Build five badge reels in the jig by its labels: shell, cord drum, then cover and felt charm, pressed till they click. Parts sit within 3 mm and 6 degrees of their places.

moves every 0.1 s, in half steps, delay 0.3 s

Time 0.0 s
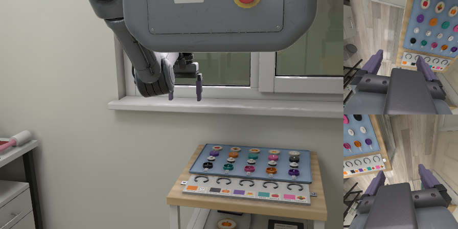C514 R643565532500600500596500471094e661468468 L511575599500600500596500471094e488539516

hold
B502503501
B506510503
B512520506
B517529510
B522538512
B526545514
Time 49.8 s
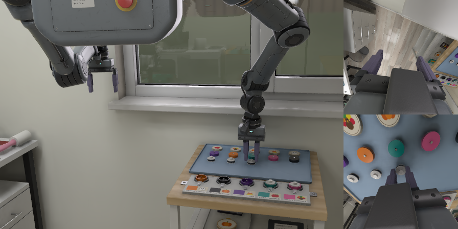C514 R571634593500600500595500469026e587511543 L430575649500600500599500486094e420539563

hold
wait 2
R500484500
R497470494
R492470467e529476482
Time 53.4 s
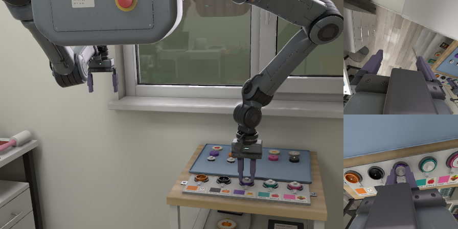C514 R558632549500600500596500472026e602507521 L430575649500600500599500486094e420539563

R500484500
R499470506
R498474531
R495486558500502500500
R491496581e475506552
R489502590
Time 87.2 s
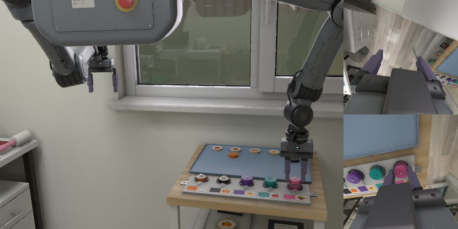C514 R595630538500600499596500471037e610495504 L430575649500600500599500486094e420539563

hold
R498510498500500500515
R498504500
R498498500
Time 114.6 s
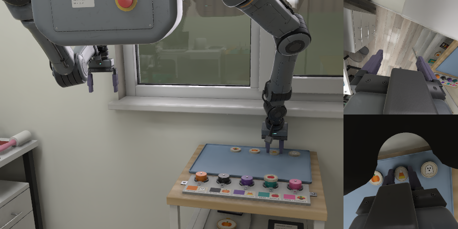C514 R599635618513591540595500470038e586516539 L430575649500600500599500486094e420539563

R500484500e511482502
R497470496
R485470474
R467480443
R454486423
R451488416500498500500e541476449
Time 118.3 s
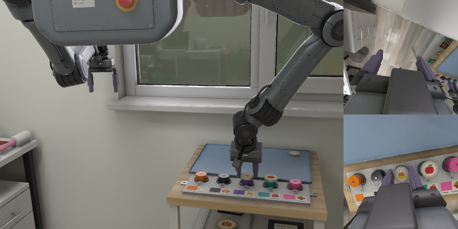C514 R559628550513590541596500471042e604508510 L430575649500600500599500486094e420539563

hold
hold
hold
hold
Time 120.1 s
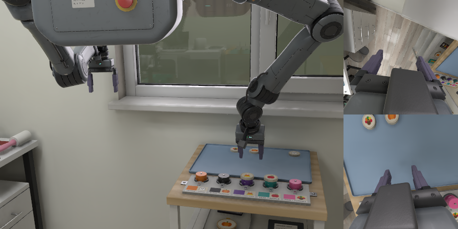C514 R569625583513591540595500470058e602505521 L430575649500600500599500486094e420539563

R529506594e463514552
R525506589e459516551
R524508579e456518547
R517514556e460518536
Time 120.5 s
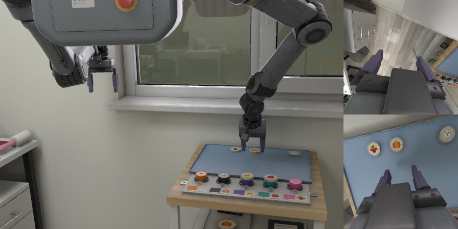C514 R576627604513591540595500470058e596508532 L430575649500600500599500486094e420539563

R510518533
R505514513
R501506504
hold
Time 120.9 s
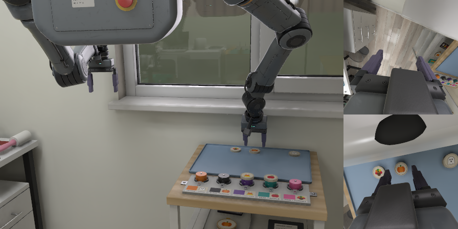C514 R581629622513591540595500470058e587512542 L430575649500600500599500486094e420539563

hold
R500516500
R502530500500502500478
R498524500
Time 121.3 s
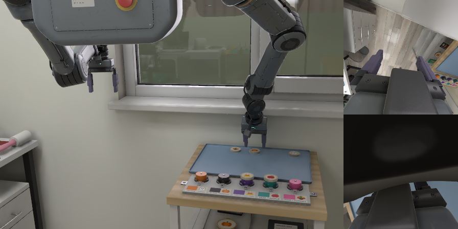C514 R581631624513591540595500470058e584514544 L430575649500600500599500486094e420539563

R500510500500500500500
hold
hold
hold
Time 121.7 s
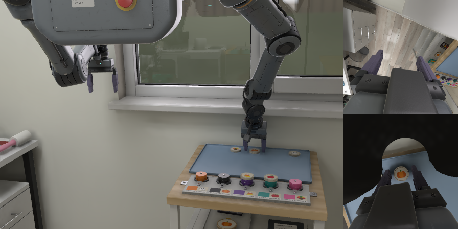C514 R581635624513591540595500469058e581517544 L430575649500600500599500486094e420539563

hold
hold
hold
R500484500500500500497
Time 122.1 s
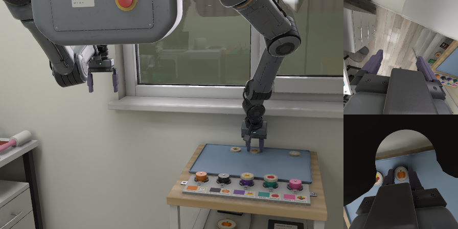C514 R581635624513591540595500470039e581517544 L430575649500600500599500486094e420539563

R497470496
R484470472
R467478443e544476467
R454486423e543478461
R449490418e537484460
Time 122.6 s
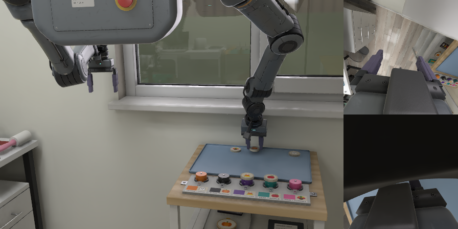C514 R581632623513591540595500470038e584515543 L430575649500600500599500486094e420539563

R449492414e531490459
R448492412500498500500e527492460
R448492410e523494463
R448492412e518498468
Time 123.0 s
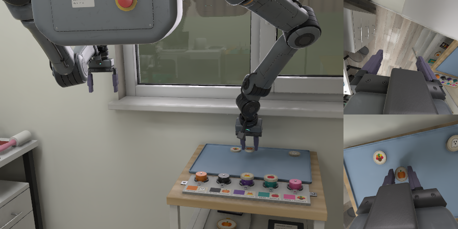C514 R572628608513591540595500470037e593510535 L430575649500600500599500486094e420539563

R449492414e515500471
R447492415e511502473
R449492414e508504476
R449494414e504508479
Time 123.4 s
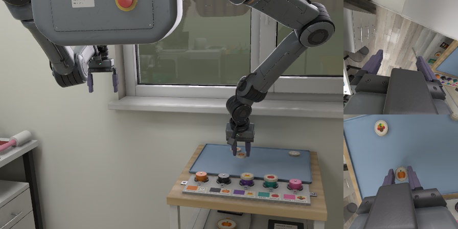C514 R560626588513591540595500470037e598509527 L430575649500600500599500486094e420539563

R451494418e501510484
R454498423
R467506445
R479512465
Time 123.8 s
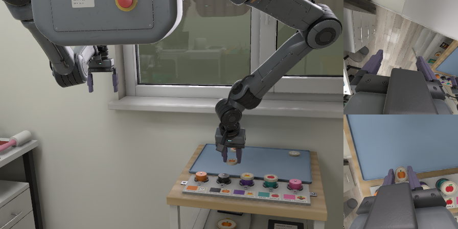C514 R549624569513591540595500470037e600510521 L430575649500600500599500486094e420539563

R491510485
hold
R500502500
hold
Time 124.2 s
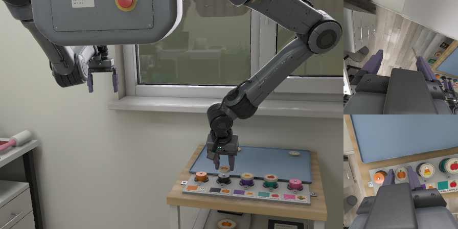C514 R541625556513591540595500470038e599513520 L430575649500600500599500486094e420539563

R500500500500500500504
hold
hold
hold
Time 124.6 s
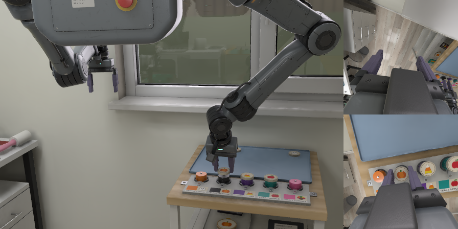C514 R541626556513591540596500470041e598514520 L430575649500600500599500486094e420539563

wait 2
R498504502494500503500
R501506504489500504500
R503508504
R502510500
R498510498
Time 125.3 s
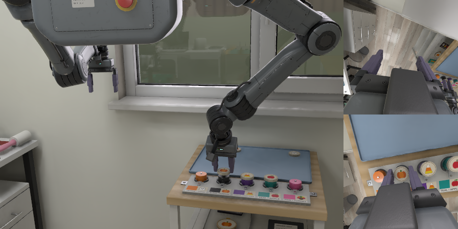C514 R541626556511592538596500470042e598514520 L430575649500600500599500486094e420539563

R500510498
R500514498
R502516500
R502518498
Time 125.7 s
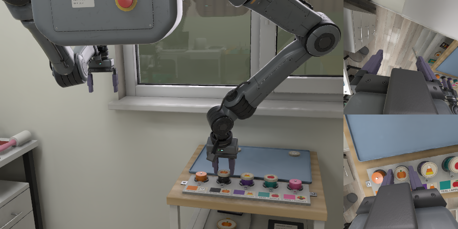C514 R541628556511593536596500470042e598514519 L430575649500600500599500486094e420539563

R502514500498500500515
R502508500
R502502502
R502500502
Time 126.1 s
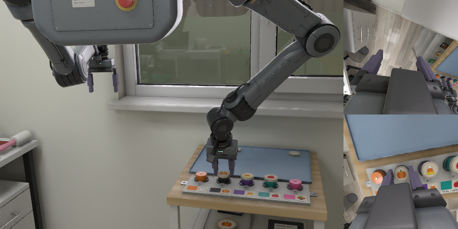C514 R541629556511593536596500470042e598515520 L430575649500600500599500486094e420539563

hold
hold
hold
hold
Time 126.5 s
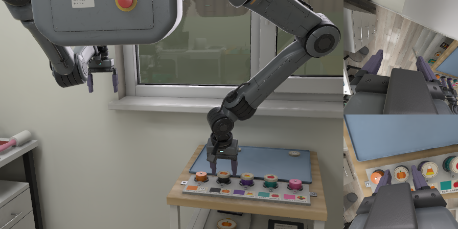C514 R541629556511593535596500470057e598515519 L430575649500600500599500486094e420539563

hold
R500484500e505490503
R501470506
R510476533502500500500
R518488562
R524498583502500500500
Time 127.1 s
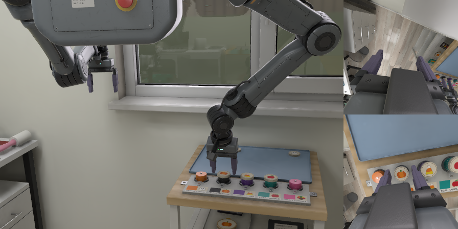C514 R541626556511593535596500471057e598514519 L430575649500600500599500486094e420539563

R528504592502502500500e488498533
R528506592502502498500e483500538
R527504595504500497500e483502536
R527506595e481502536
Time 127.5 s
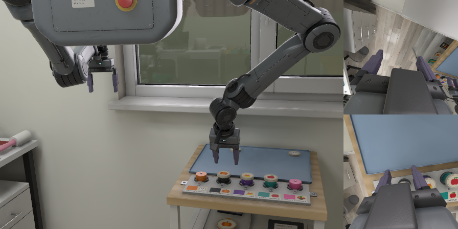C514 R545624571511592537595501470057e599512521 L430575649500600500599500486094e420539563

R529506594502500500500e479504537
R529504596e475504538
R529506594502500500500e471506538
R529506594504500499500e467506541
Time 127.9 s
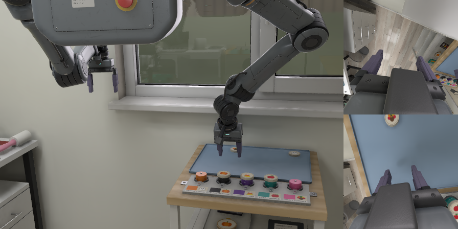C514 R552626592512592538595500470057e595512530 L430575649500600500599500486094e420539563

R528506592e464508544
R525506587e459510543
R524508579e455510541
R517514556
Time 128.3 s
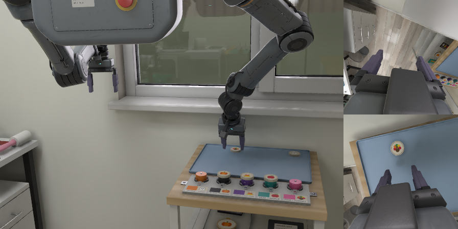C514 R558627613512591540595500470057e588514539 L430575649500600500599500486094e420539563

R511516535
R505512515
hold
R500502500
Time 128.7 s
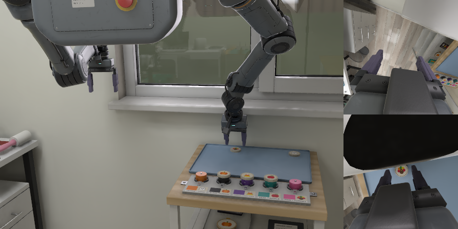C514 R563629628512591540595500470057e579516547 L430575649500600500599500486094e420539563

hold
hold
hold
R502516498
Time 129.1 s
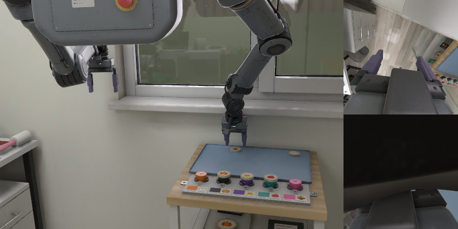C514 R563631629512591540595500470057e576517549 L430575649500600500599500486094e420539563

R502530498500500500478
R498524498
R498508500
hold
hold
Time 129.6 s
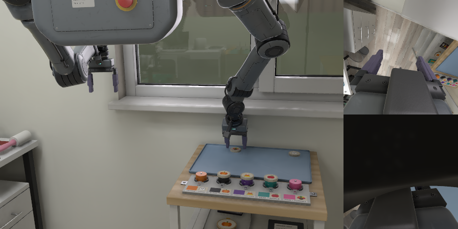C514 R563634629513591540595500470057e574519549 L430575649500600500599500486094e420539563

hold
hold
hold
hold
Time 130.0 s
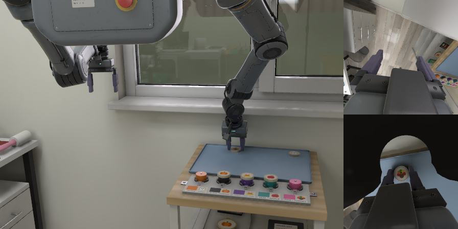C514 R563635629512591540595500470042e573520549 L430575649500600500599500486094e420539563

R500486500
R503470495
R514470469
R524478436e565472457
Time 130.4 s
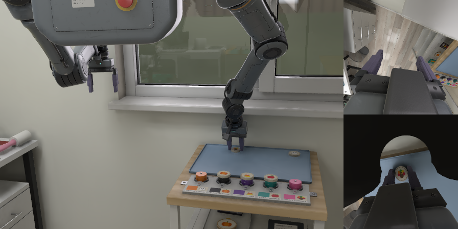C514 R563635629512591540595500470037e573520549 L430575649500600500599500486094e420539563

R531488410e570472443
R534490404e569474434
R535494397e562474431
R537492399e554472432
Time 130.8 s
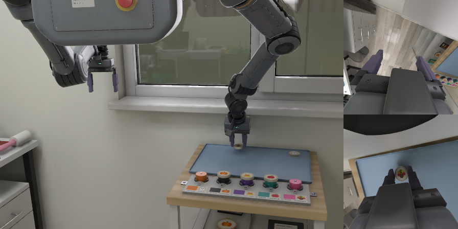C514 R566629622513591540595500470037e583515543 L430575649500600500599500486094e420539563

R537494399e548470432
R535494399e542470433
R535494399
R537494399
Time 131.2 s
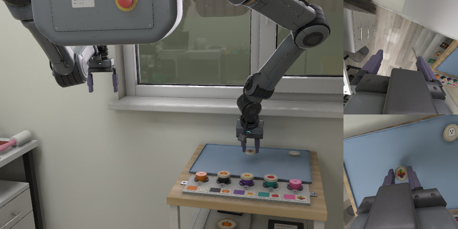C514 R574627600513591540595500470037e597509528 L430575649500600500599500486094e420539563

R538492401
R536492401
R535492399
R535494399
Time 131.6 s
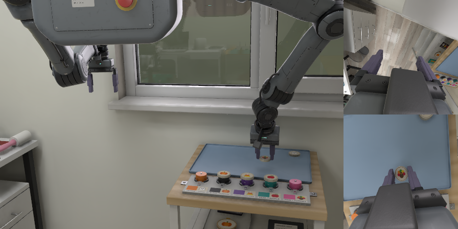C514 R582626577513591540595500470037e606502513 L430575649500600500599500486094e420539563

R534496404
R532498414
R524506434
R514512458
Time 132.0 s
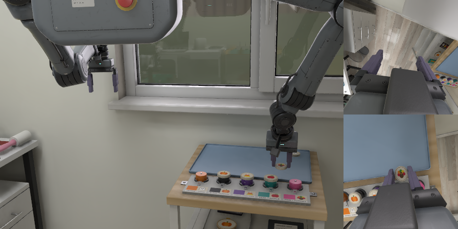C514 R590624555513591540595500470037e610495499 L430575649500600500599500486094e420539563

R506510480
R501506496
R500502500500500500505
hold
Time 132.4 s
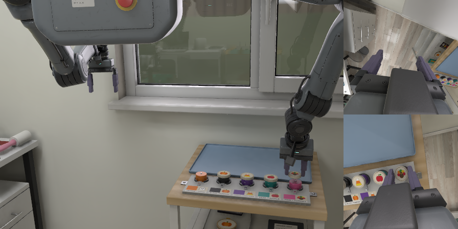C514 R595625540512591540595500470038e611491492 L430575649500600500599500486094e420539563

R500500500
hold
hold
hold
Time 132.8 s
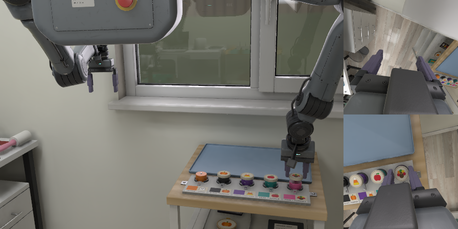C514 R595625539512591540595500470041e611492492 L430575649500600500599500486094e420539563

hold
R500506500
R500512500
R500512500
R500510500e498508513
R500512500
